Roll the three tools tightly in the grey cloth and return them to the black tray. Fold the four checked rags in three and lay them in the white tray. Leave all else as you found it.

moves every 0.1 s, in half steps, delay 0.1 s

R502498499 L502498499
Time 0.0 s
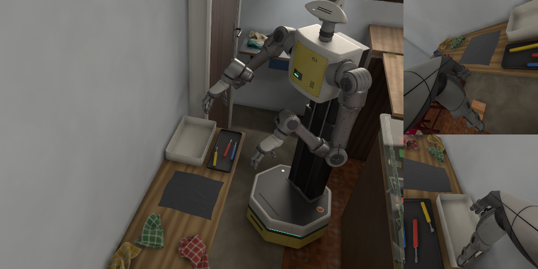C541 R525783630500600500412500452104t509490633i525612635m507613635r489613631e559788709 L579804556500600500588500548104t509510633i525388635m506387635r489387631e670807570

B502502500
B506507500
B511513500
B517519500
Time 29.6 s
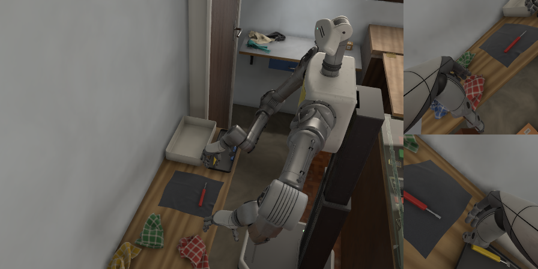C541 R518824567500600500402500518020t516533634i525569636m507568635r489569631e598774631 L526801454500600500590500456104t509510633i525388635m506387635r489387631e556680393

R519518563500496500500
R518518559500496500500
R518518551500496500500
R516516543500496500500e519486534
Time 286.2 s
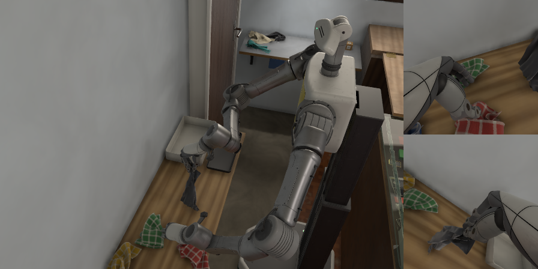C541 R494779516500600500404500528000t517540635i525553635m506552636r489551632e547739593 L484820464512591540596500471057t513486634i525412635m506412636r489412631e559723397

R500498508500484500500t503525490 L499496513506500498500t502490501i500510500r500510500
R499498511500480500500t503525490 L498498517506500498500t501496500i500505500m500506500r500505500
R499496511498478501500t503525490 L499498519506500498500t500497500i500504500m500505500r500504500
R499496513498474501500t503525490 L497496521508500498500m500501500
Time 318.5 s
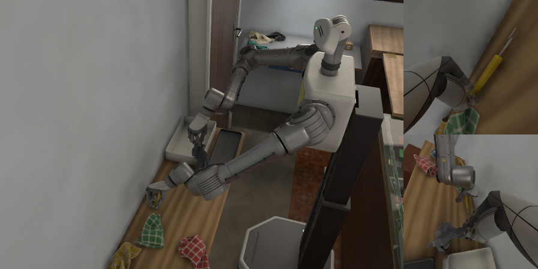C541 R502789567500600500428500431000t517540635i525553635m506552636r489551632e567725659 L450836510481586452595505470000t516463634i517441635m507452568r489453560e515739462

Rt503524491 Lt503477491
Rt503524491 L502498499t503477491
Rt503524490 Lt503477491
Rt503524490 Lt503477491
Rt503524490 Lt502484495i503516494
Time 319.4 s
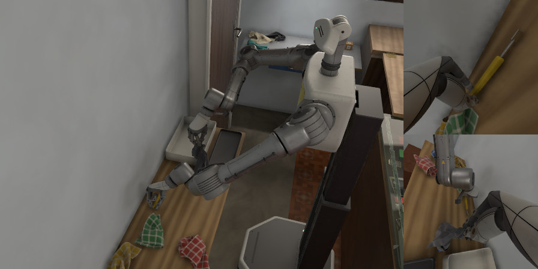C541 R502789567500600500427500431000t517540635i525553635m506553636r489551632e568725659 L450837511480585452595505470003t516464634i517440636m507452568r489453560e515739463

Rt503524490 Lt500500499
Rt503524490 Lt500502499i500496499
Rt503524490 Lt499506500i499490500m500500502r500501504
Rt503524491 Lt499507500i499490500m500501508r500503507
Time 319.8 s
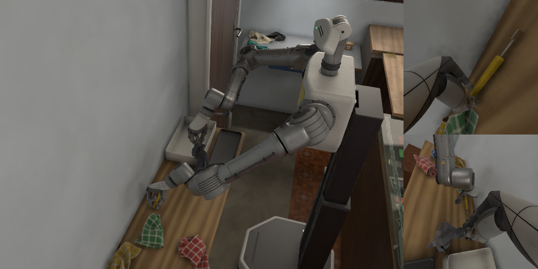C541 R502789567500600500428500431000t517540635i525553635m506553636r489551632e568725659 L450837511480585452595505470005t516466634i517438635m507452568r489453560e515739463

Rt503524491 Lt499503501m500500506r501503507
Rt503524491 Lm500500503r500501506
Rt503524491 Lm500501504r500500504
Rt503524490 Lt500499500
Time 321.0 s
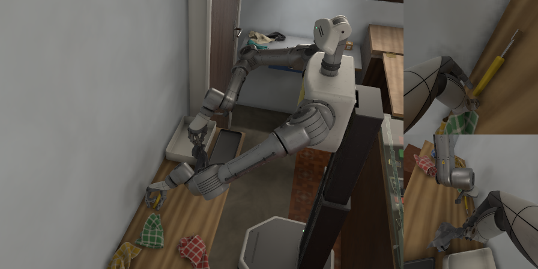C541 R502789567500600500428500431000t517540635i525553635m506553636r489551632e568725659 L450837511480585452595505470014t515471634i517428635m507453580r489456571e515739463

Rt503524490
Rt503524491
Rt503524491
Rt503524491 Lt500501500i500499501
Rt503524491 L503486497504500499500t500504500i500497501e493488496
Rt503524490 L506468492509498496500
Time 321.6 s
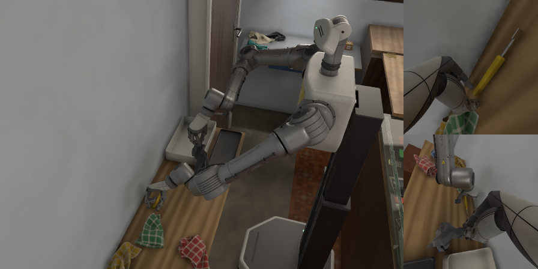C541 R502789567500600500428500431000t517540635i525553635m506553636r489551632e568725659 L450837510480585452595505470014t515471634i517427635m507453580r489456571e515739463

Rt503524490 L510458489516498492500
Rt503524490 L511458487522498490500
Rt503524491 L515464488525498491500
Rt503524491 L520474491527500491500
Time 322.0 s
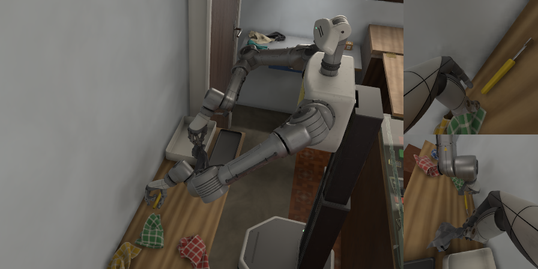C541 R502789567500600500428500431000t517540635i525553635m506552636r489551632e568725659 L452829509485591462596504471019t514474634i517425636m507453580r489456571e514732453

Rt503524491 L525482493528502488500
Rt503524491 L530484494532502487500e513480449
Rt503524490 L534484495534500487500
Rt503524490 L538486496534500487500
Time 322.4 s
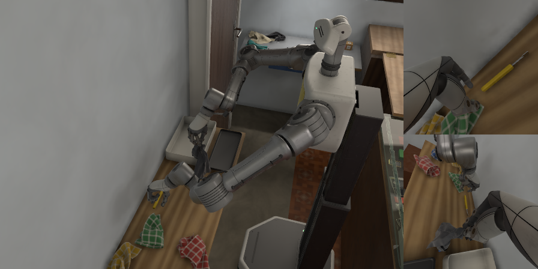C541 R502789567500600500428500431000t517540635i525553635m506553636r489551632e568725659 L457825508492598482596502471019t514474634i517425636m507453580r489456571e516728441

Rt503524490 L539490500536500488500
Rt503524491 L541494499536500488500
Rt503524491 L539496500534500489500
Rt503524491 L538496502532500489500
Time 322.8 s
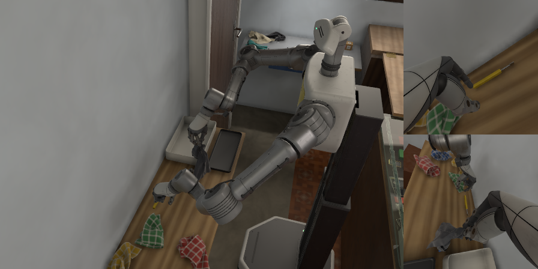C541 R502789567500600500428500431000t517540635i525553635m506553636r489551632e567725659 L465823509502600508596501472019t514474634i517425636m507453580r489456571e523727429

Rt503524491 L537500507532500489500
Rt503524490 L538504511533500491500
Rt503524490 L539508515533500491500
Rt503524490 L541512520535500491500
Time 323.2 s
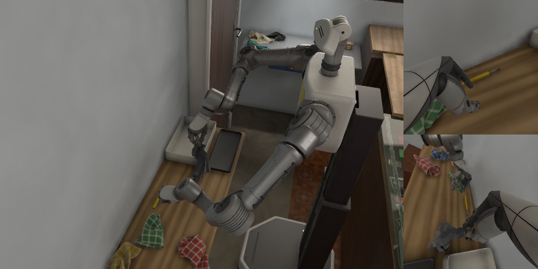C541 R502789567500600500428500431000t517540635i525553635m506553636r489551632e567725659 L474823511509594532596500472019t514474634i517425636m507453580r489456571e532732421

Rt503524491 L542516524535500491500
Rt503524491 L542518526533500491500
Rt503524491 L538518527531500492500
Rt503524491 L534518526527500493500
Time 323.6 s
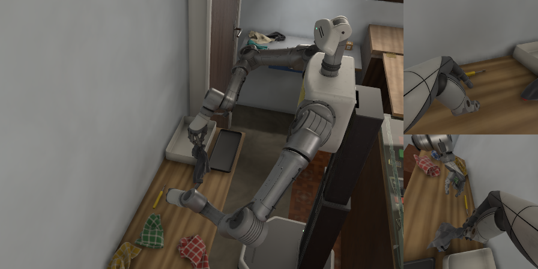C541 R502789567500600500428500431000t517540635i525553635m506553636r489551632e567725659 L483826517517581556596500471019t514474634i517425636m507453580r489456571e547748419

Rt503524490 L528514521521500494500
Rt503524490 L523510517515498496500
Rt503524491 L516506512510498497500
Rt503524491
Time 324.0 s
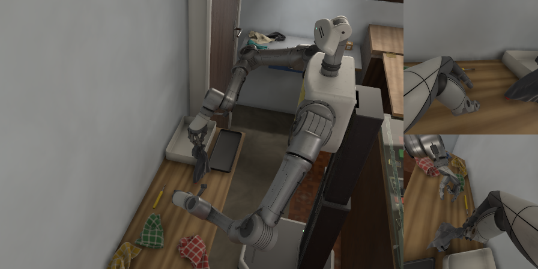C541 R502789567500600500428500431000t517540635i525553635m506553636r489551632e567725659 L489829522520572567596499472019t514474634i517425636m507453580r489456571e553754421

Rt503524491
Rt503524490
Rt503524490
Rt503524490
R501492498t503524491
R500486494t503524491
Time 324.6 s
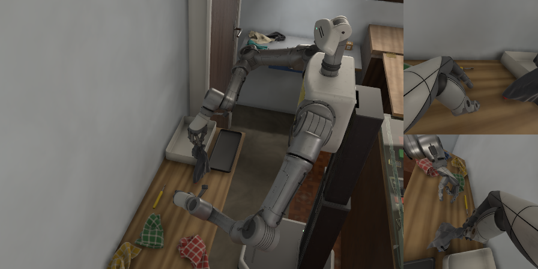C541 R502789567500600500428500431000t517540635i525553635m506552636r489551632e567725659 L489829522520571568596500472019t514474634i517425636m507453580r489456571e554755422

R501482489t503524491
R501480489t503524491
R499478488t503524490
R499476488t503524490
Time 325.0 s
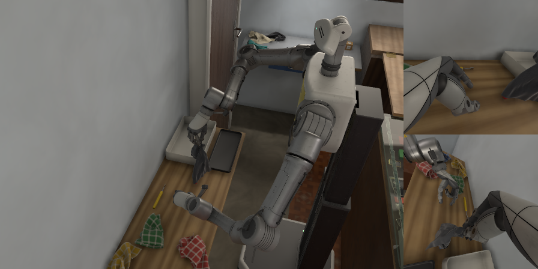C541 R502786565500600500428500431000t517540635i525553635m506553636r489551632e566724658 L489829522520571568596500472019t514474634i517425636m507453580r489456571e554755422

R501474487t503524490
R500474485t503524491
R500474485t503524491
R501476487t503524491
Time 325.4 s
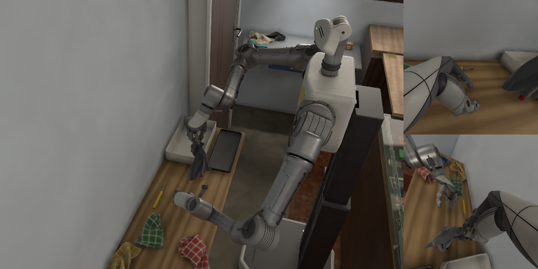C541 R501781562500600500427500431000t517540635i525553635m506553636r489551632e563721656 L489829522520571568596500472019t514474634i517425636m507453580r489456571e554755422

R501478489t503524491
R500482492t503524490
R500486494t503524490
R501490496t503524490
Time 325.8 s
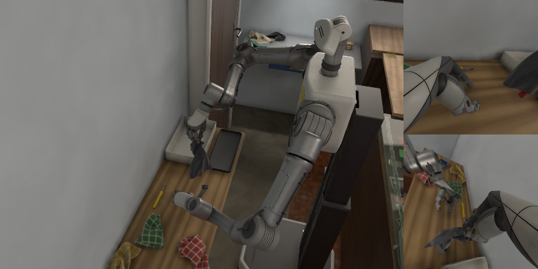C541 R501776559500600500428500431000t517540635i525553635m506553636r489551632e561719655 L489829522520571568596500472019t514474634i517425636m507453580r489456571e554755422

Rt503524491
Rt503524491
Rt503524491
Rt503524491
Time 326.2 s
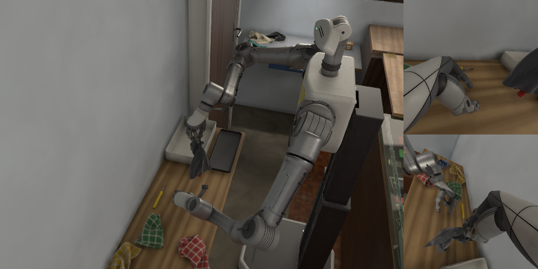C541 R500775558500600500427500431000t517540635i525553635m506553636r489551632e560719654 L489829522520571568596500472019t514474634i517425636m507453580r489456571e554755422

Rt503524490
Rt503524490
Rt503524490
Rt503524491
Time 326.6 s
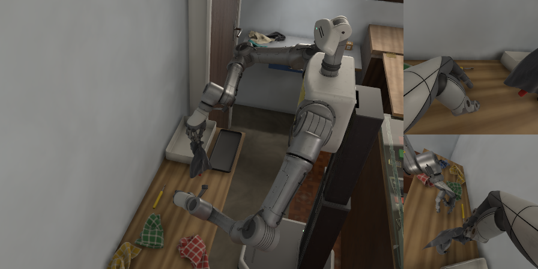C541 R500775558500600500428500431000t517540635i525553635m506553636r489551632e560719654 L489829522520571568596500472019t514474634i517425636m507453580r489456571e554755422

Rt503524491
Rt503524491
Rt503524491
Rt503524490
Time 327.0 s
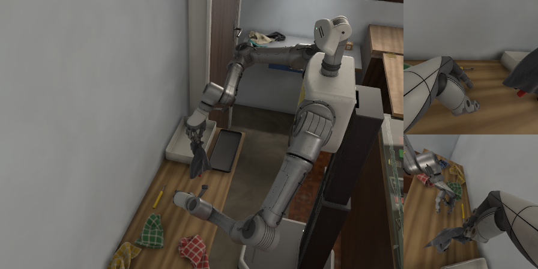C541 R500775558500600500428500431000t517540635i525553635m506553636r489551632e560719654 L489829522520571568596500472019t514474634i517425636m507453580r489456571e554755422

Rt503524490
Rt503524490
Rt503524491
Rt503524491
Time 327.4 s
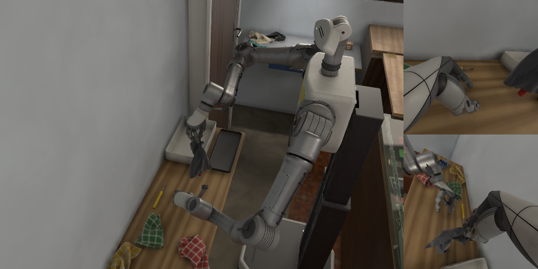C541 R500775558500600500427500431000t517540635i525553635m506553636r489551632e560719654 L489829522520571568596500472019t514474634i517425636m507453580r489456571e554755422

Rt503524491
Rt503524491
Rt503524490
Rt503524490
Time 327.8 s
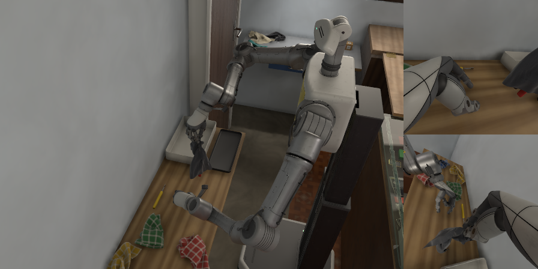C541 R500775558500600500428500431000t517540635i525553635m506553636r489551632e560719654 L489829522520571568596500472019t514474634i517425636m507453580r489456571e554755422

Rt503524490
Rt503524491
Rt503524491
Rt503524491
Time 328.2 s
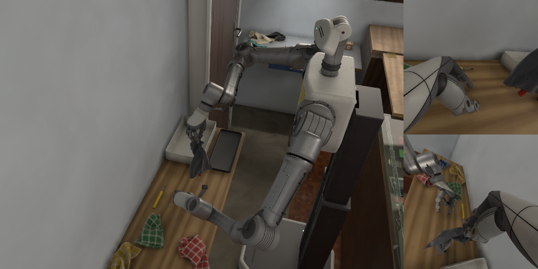C541 R500775558500600500428500431000t517540635i525553635m506553636r489551632e560719654 L489829522520571568596500472019t514474634i517425636m507453580r489456571e554755422

Rt503524490
Rt503524490
Rt503524490
Rt503524491
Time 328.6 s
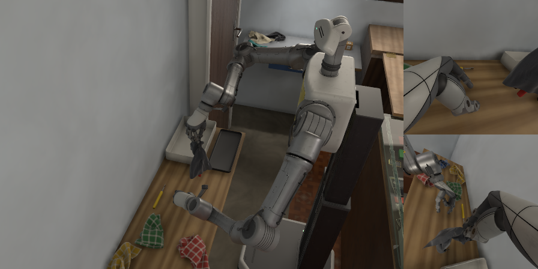C541 R500775558500600500428500431000t517540635i525553635m506553636r489551632e560719654 L489829522520571568596500472019t514474634i517425636m507453580r489456571e554755422

Rt503524491
Rt503524491
Rt503524491
Rt503524490
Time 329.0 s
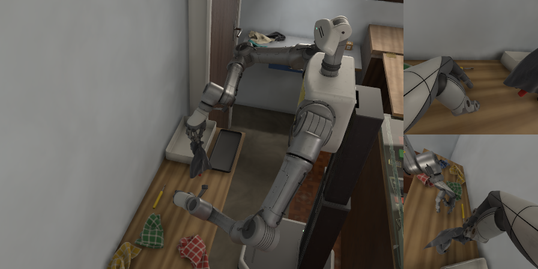C541 R500775558500600500428500431000t517540635i525553635m506553636r489551632e560719654 L489829522520571568596500472019t514474634i517425636m507453580r489456571e554755422

Rt503524490
Rt503524490
Rt503524491
Rt503524491
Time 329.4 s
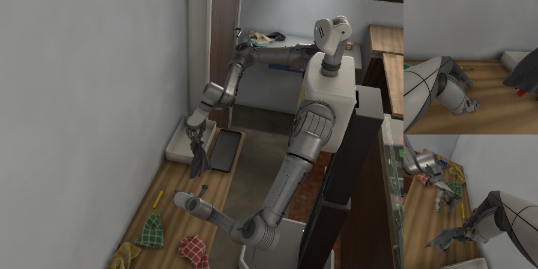C541 R500775558500600500428500431000t517540635i525553635m506553636r489551632e560719654 L489829522520571568596500472019t514474634i517425636m507453580r489456571e554755422

Rt503524491
Rt503524491
Rt503524490
Rt503524490
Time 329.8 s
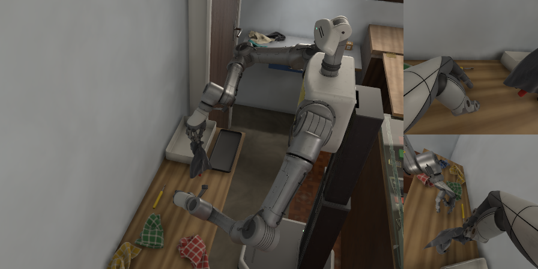C541 R500775558500600500428500431000t517540635i525553635m506553636r489551632e560719654 L489829522520571568596500472019t514474634i517425636m507453580r489456571e554755422

Rt503524490
Rt503524491
Rt503524491
Rt503524491
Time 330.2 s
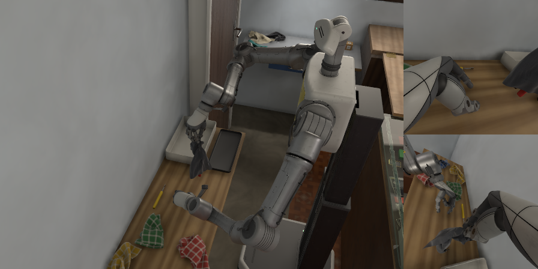C541 R500775558500600500428500431000t517540635i525553635m506553636r489551632e560719654 L489829522520571568596500472019t514474634i517425636m507453580r489456571e554755422

Rt503524490
R502498501500506500500t503524490
R502498501500512500500t503524490
R502498501500516500500t503524491e501508496
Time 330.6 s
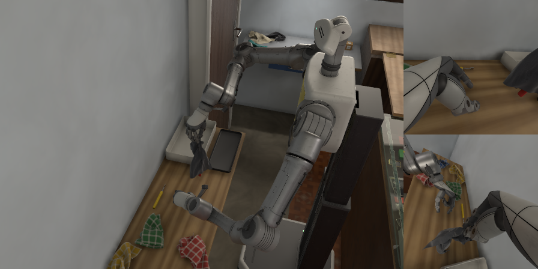C541 R500775558500600500426500432000t517540635i525553635m506553636r489551632e560719654 L489829522520571568596500472019t514474634i517425636m507453580r489456571e554755422

R502498501500518500500t503524491
R502498501500522500500t503524491
R502498501500524500500t503524491
R501498502501526502500t503524490
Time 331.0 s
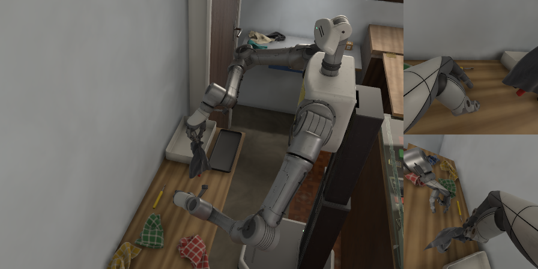C541 R500775559501600500417500444000t517540635i525553635m506553636r489551632e561722653 L489829522520571568596500472019t514474634i517425636m507453580r489456571e554755422

R501498502501528502500t503524490
R501498502500530500500t503524491
R501498502500530500500t503524491
R501500502500532500500t503524491
